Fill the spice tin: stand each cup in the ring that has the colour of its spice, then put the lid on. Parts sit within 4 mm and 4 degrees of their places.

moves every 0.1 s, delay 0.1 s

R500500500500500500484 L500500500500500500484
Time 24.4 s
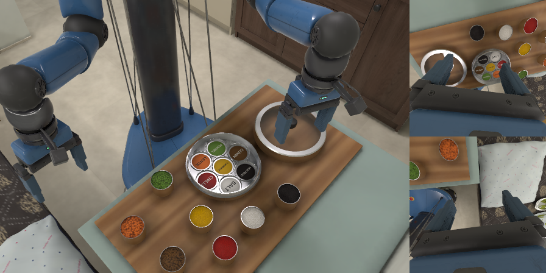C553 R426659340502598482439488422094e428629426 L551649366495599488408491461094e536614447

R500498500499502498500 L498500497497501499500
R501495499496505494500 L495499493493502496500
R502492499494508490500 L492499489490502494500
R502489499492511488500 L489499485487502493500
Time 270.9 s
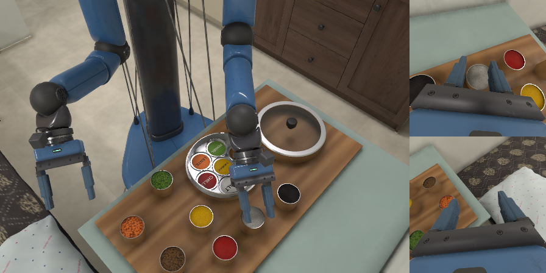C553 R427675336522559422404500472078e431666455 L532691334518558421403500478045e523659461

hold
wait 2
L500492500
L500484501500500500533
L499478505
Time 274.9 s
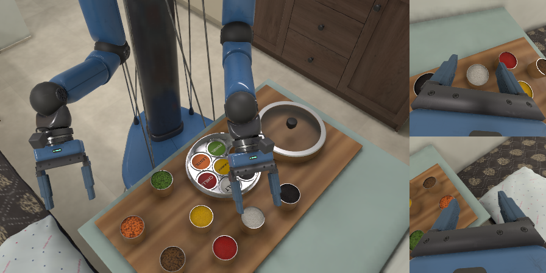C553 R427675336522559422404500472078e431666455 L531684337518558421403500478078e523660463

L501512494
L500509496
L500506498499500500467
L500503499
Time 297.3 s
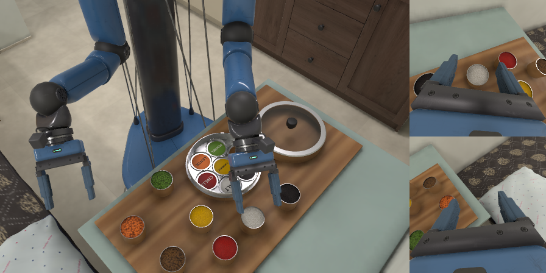C553 R427675336522559422404500472078e431666455 L531684337518558420402500478078e523660463

L501513494
L501509496
L501506498500500500467
L500503499
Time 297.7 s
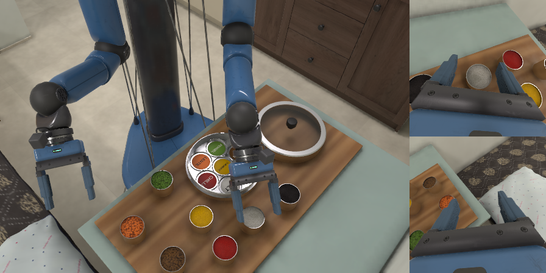C553 R427675336522559422404500472078e431666455 L532690335518558421402500478078e523659462

L500502499
hold
hold
hold
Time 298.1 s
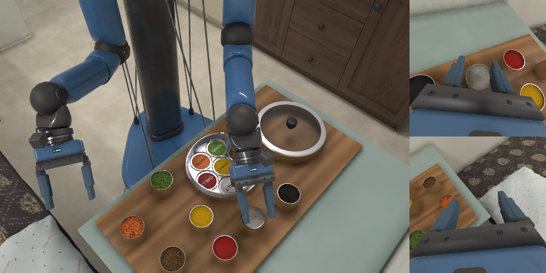C553 R427675336522559422404500472078e431666455 L532691334518558421402500478045e523659461

hold
hold
L500492500
L500484501500500500533
L499478504
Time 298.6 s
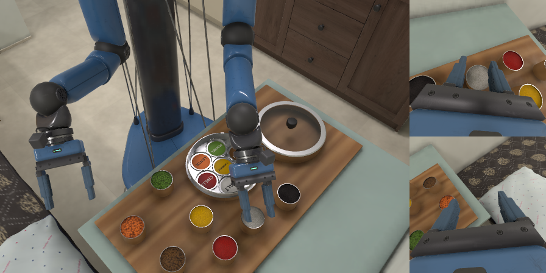C553 R427675336522559422404500472078e431666455 L532688334518558420402500478045e523659461

L499478508
L499489508
L499501506
L499504503
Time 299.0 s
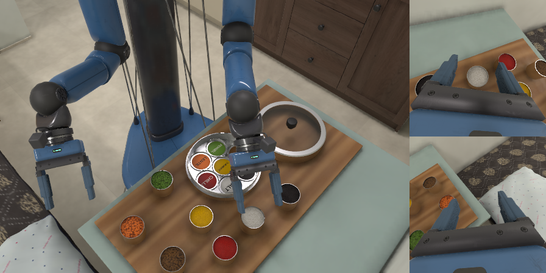C553 R427675336522559422404500472078e431666455 L531682337518558421402500478078e523659463

hold
hold
hold
L500506498
L501513495
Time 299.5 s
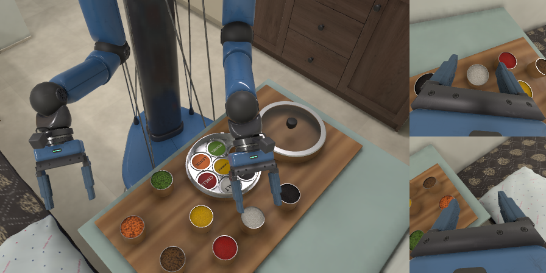C553 R427675336522559422404500472078e431666455 L531683338518558421402500478078e523660464

L502514494
L501512494
L500509496
L500506498500500500467
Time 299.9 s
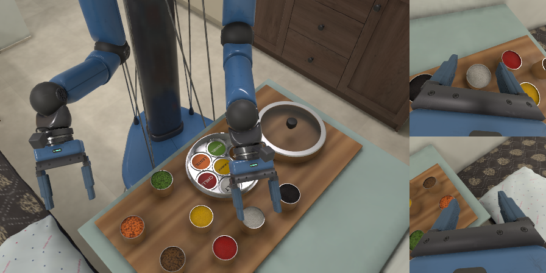C553 R427675336522559422404500472078e431666455 L532688335518558421402500478078e523659462

L501503499
L501502499
hold
hold
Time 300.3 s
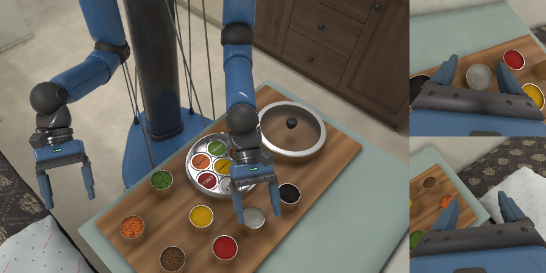C553 R427675336522559422404500472078e431666455 L532690334518558421402500478078e523659461

hold
hold
hold
hold
L500492500
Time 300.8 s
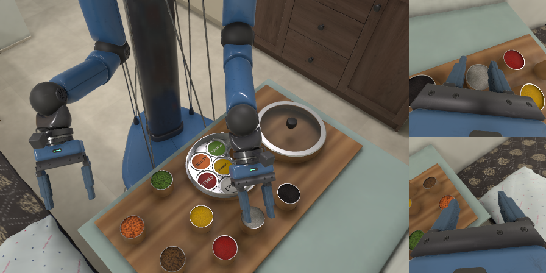C553 R427675336522559422404500472078e431666455 L532690334518558421402500478045e523659461

L499484501500500500533
L499478504
L499478508
L499489508
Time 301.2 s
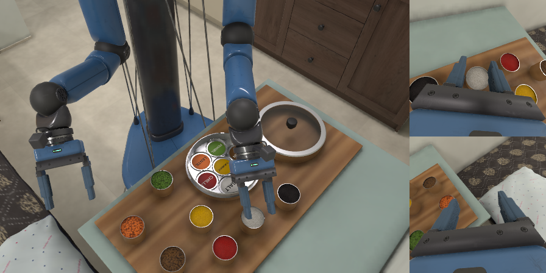C553 R427675336522559422404500472078e431666455 L532686335518558421402500478045e523659461

L499502506
L499504503
hold
L500500500
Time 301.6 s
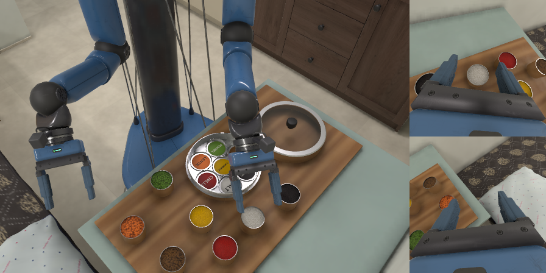C553 R427675336522559422404500472078e431666455 L531683338518558421402500478078e523660464

hold
L500501500
L501506498
L501512495
L501514494
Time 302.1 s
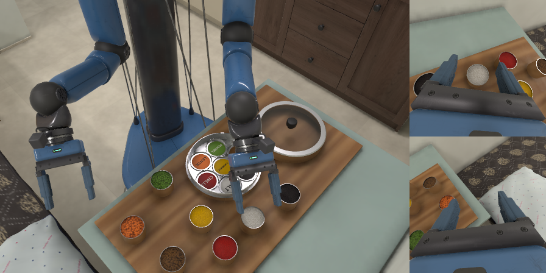C553 R427675336522559422404500472078e431666455 L531684337518558421402500478078e523660463

L501512494
L501509496
L501506498500500500467
L500503499
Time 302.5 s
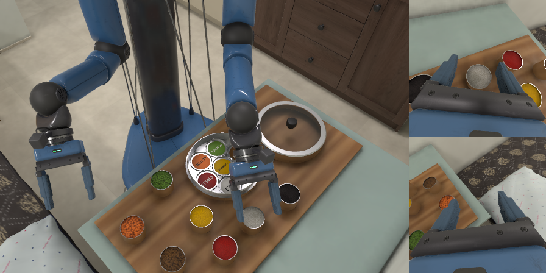C553 R427675336522559422404500472078e431666455 L532689335518558421402500478078e523659462

L500502499
hold
hold
hold
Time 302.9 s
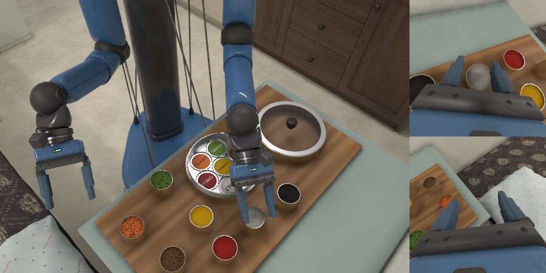C553 R427675336522559422404500472078e431666455 L532691334518558421402500478047e523659461

hold
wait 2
L500492500
L500484501500500500533
L499478504
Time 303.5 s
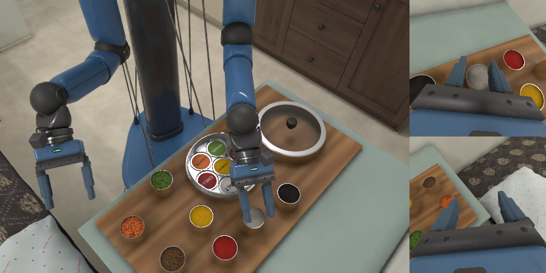C553 R427675336522559422404500472078e431666455 L532689334518558421402500478045e523659461

L498478508
L498489508
L499502506
L500504503
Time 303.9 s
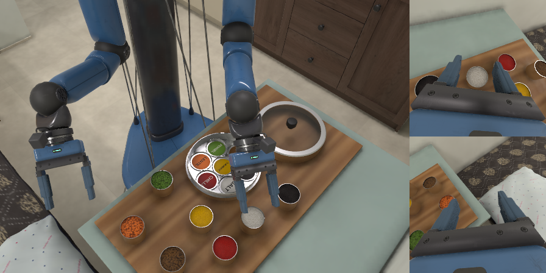C553 R427675336522559422404500472078e431666455 L531682337518558421402500478070e523659463

hold
hold
L500507498
L501513495
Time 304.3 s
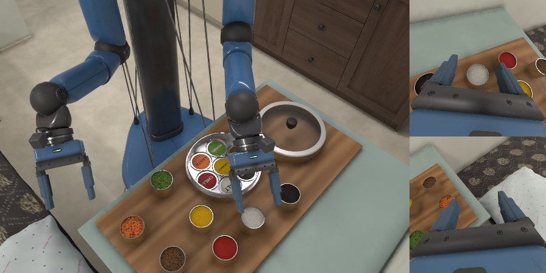C553 R427675336522559422404500472078e431666455 L531683338518558421402500478078e523660464

L501514494
L501512494
L501509495
L501506497500500500467
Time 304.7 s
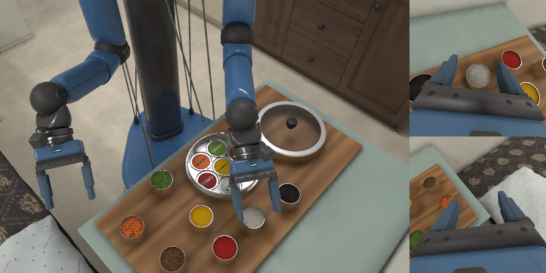C553 R427675336522559422404500472078e431666455 L532688335518558421402500478078e523659462

L500503499
L500502500
hold
hold
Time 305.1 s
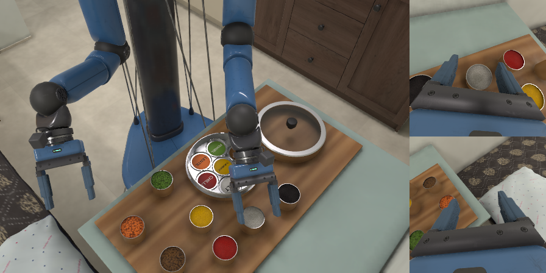C553 R427675336522559422404500472078e431666455 L532690334518558421402500478068e523659461

hold
hold
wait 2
L500492500
L500484501500500500533
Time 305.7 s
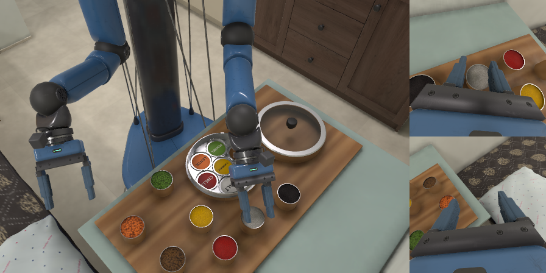C553 R427675336522559422404500472078e431666455 L532690334518558421402500478045e523659461

L499478504
L498478508
L498489508
L499502506
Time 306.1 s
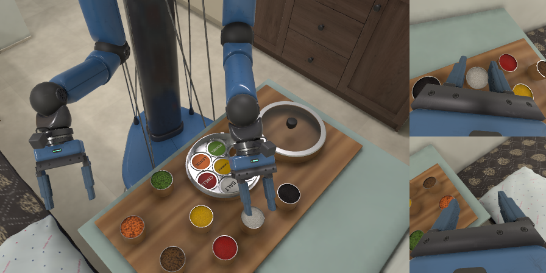C553 R427675336522559422404500472078e431666455 L531682336518558421402500478049e523659462

L500504503
hold
hold
hold
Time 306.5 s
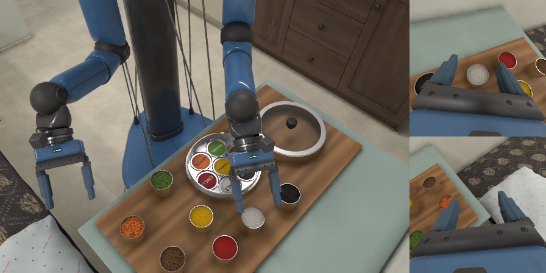C553 R427675336522559422404500472078e431666455 L531683338518558421402500478078e523660464

hold
L501507498
L501513495
L501514494
L501512494
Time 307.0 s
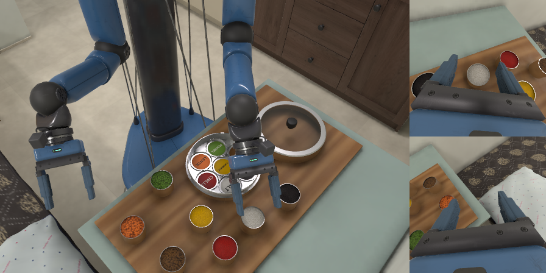C553 R427675336522559422404500472078e431666455 L531686337518558421402500478078e523659463

L501509496
L501506498499500500467
L500503499
L500502499
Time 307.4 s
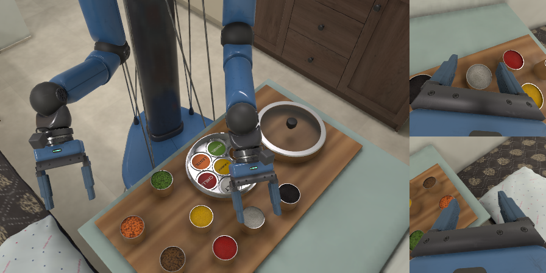C553 R427675336522559422404500472078e431666455 L532690335518557420402500478078e523659462

hold
L500500500
hold
hold
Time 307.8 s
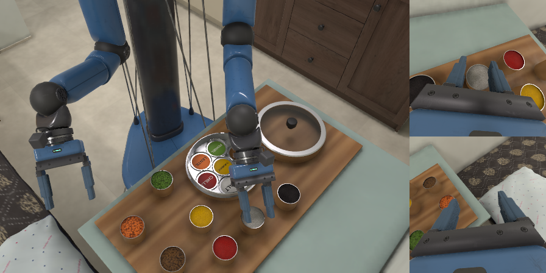C553 R427675336522559422404500472078e431666455 L532690334518557420402500478045e523659461

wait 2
L500492500
L500484501500500500533
L499479504
L498478508
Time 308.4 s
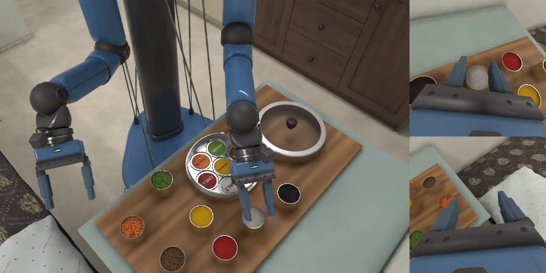C553 R427675336522559422404500472078e431666455 L532687335518557420402500478045e523659461

L498489508
L499501506
L500504503
hold
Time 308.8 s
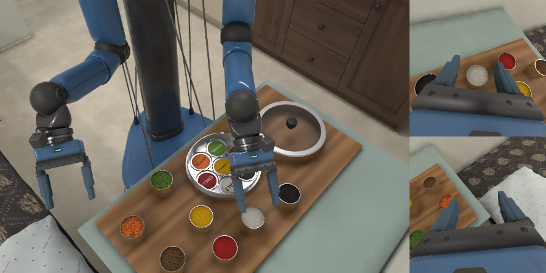C553 R427675336522559422404500472078e431666455 L531682338518557420402500478076e523660464

hold
hold
hold
L500506498
L501513495
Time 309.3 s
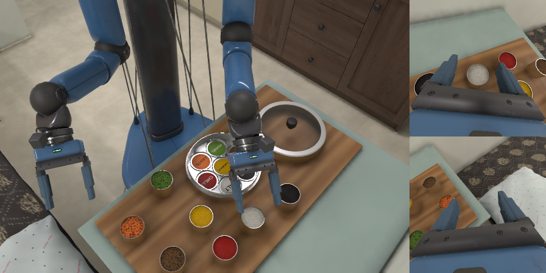C553 R427675336522559422404500472078e431666455 L531683338518557420402500478078e523660464

L501514493
L501512494
L501509496
L501506498500500500467
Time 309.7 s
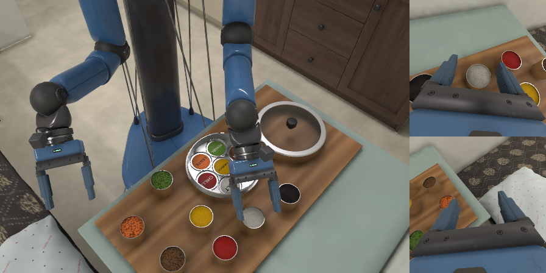C553 R427675336522559422404500472078e431666455 L532688335518557420402500478078e523659462

L500503499
L500502499
hold
hold
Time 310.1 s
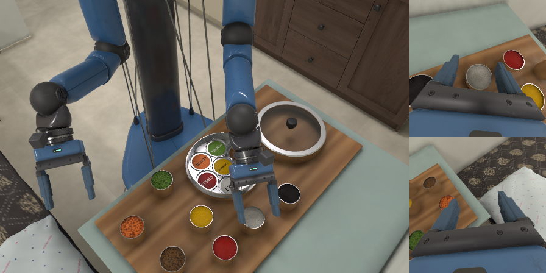C553 R427675336522559422404500472078e431666455 L532690335518557420402500478066e523659461

hold
hold
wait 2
L500492500
L500484501500500500533
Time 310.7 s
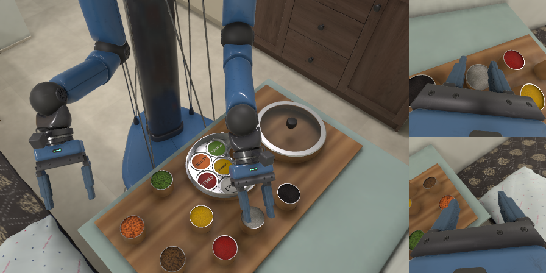C553 R427675336522559422404500472078e431666455 L532690334518557420402500478045e523659461

L499479504
L498478508
L498489508
L499501506
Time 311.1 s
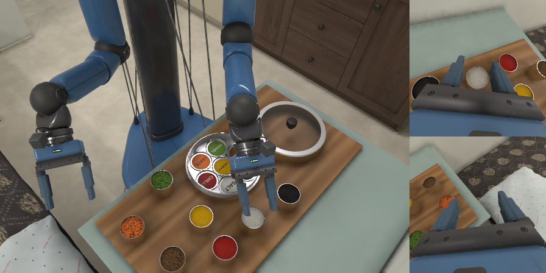C553 R427675336522559422404500472078e431666455 L531682336518557420402500478060e523659462

L500504503
hold
hold
L501507498
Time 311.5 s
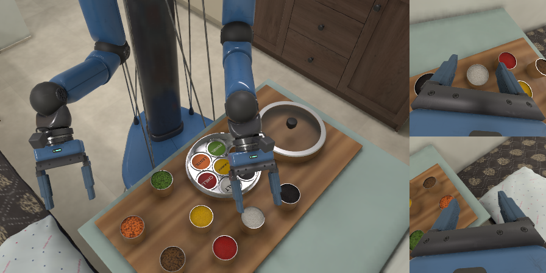C553 R427675336522559422404500472078e431666455 L531683338518557420402500478078e523660464

L501513495
L501514494
L501512494
L501509495
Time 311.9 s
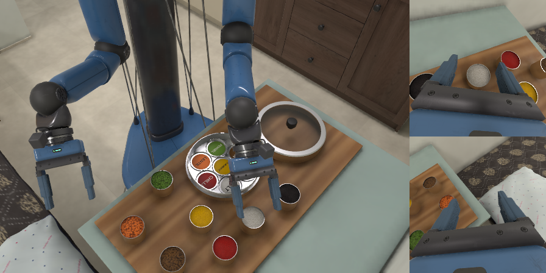C553 R427675336522559422404500472078e431666455 L531687336518557420402500478078e523659463

L501505497500500500467
L500503499
L500502500
L500501500
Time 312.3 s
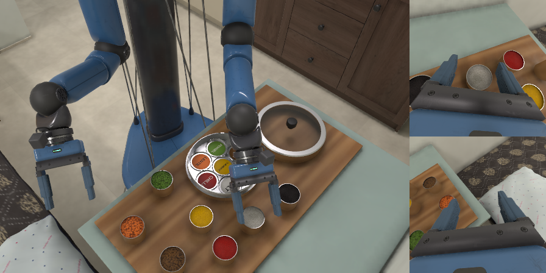C553 R427675336522559422404500472078e431666455 L532690334518558420402500478078e523659461

hold
hold
hold
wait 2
L500492500
